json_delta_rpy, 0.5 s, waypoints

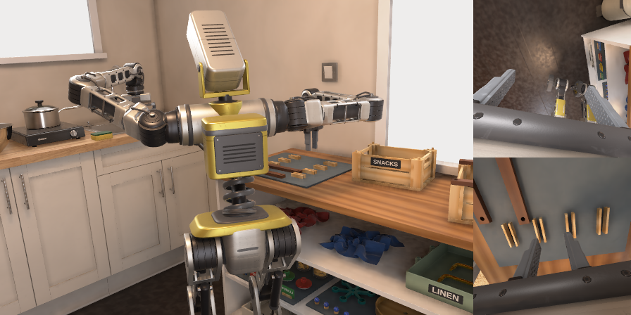R 364 -407 111, 0 0 -100, 56 -83 0, 38. L 463 275 251, 0 0 -100, 0 -100 0, 110. Base. Camera -1210 226 509, 95 -19 -25, -21 -98 -6

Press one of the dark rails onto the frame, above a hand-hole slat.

{"right": {"position": {"x": 53.7, "y": 105.0, "z": -50.1}, "rotation": {"roll": -0.1, "pitch": -0.2, "yaw": -1.3}}, "left": {"position": {"x": 0.1, "y": 0.0, "z": -0.1}}, "base": {"forward": -0.2, "left": 0.0, "turn_left": 0.0}}
